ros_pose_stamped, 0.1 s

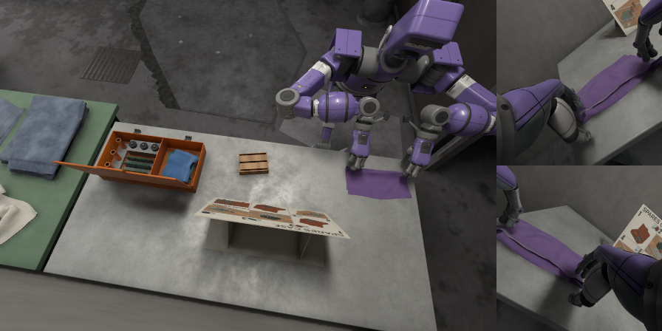R 481 -82 38, 10 0 -99, 99 2 10, 40, tips 15 19 125, 24 75 126, 6 74 125, -10 41 66. L 478 113 39, 8 0 -100, -100 3 -8, 49, tips 15 -14 125, 23 -79 126, 6 -79 126, -10 -40 66. Base. Camera 1045 -426 955, -46 -7 -89, -17 99 1
right_pose: {position: {x: 0.4806, y: -0.0821, z: 0.0383}, orientation: {x: 0.699, y: 0.713, z: 0.037, w: 0.036}}
right_gripper: {position: 0.0402}
right_thumb: {thumb_x: 0.0150, thumb_y: 0.0192, thumb_z: 0.1247}
right_index: {index_x: 0.0236, index_y: 0.0746, index_z: 0.1255}
right_middle: {middle_x: 0.0064, middle_y: 0.0743, middle_z: 0.1253}
right_ring: {ring_x: -0.0098, ring_y: 0.0406, ring_z: 0.0656}
left_pose: {position: {x: 0.4777, y: 0.1129, z: 0.0389}, orientation: {x: -0.695, y: 0.718, z: -0.026, w: 0.027}}
left_gripper: {position: 0.0494}
left_thumb: {thumb_x: 0.0149, thumb_y: -0.0145, thumb_z: 0.1248}
left_index: {index_x: 0.0234, index_y: -0.0787, index_z: 0.1257}
left_middle: {middle_x: 0.0063, middle_y: -0.0790, middle_z: 0.1255}
left_ring: {ring_x: -0.0098, ring_y: -0.0401, ring_z: 0.0662}
base: {forward: 0.0000, left: 0.0000, turn_left: 0.000}

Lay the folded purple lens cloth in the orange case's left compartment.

right_pose: {position: {x: 0.4817, y: -0.0832, z: 0.0592}, orientation: {x: 0.703, y: 0.710, z: 0.024, w: 0.021}}
right_gripper: {position: 0.0404}
right_thumb: {thumb_x: 0.0149, thumb_y: 0.0194, thumb_z: 0.1247}
right_index: {index_x: 0.0236, index_y: 0.0749, index_z: 0.1256}
right_middle: {middle_x: 0.0067, middle_y: 0.0748, middle_z: 0.1251}
right_ring: {ring_x: -0.0098, ring_y: 0.0404, ring_z: 0.0653}
left_pose: {position: {x: 0.4815, y: 0.1111, z: 0.0579}, orientation: {x: -0.660, y: 0.751, z: -0.005, w: 0.007}}
left_gripper: {position: 0.0502}
left_thumb: {thumb_x: 0.0151, thumb_y: -0.0138, thumb_z: 0.1248}
left_index: {index_x: 0.0234, index_y: -0.0792, index_z: 0.1257}
left_middle: {middle_x: 0.0062, middle_y: -0.0794, middle_z: 0.1255}
left_ring: {ring_x: -0.0098, ring_y: -0.0401, ring_z: 0.0663}
base: {forward: -0.0002, left: 0.0000, turn_left: 0.000}
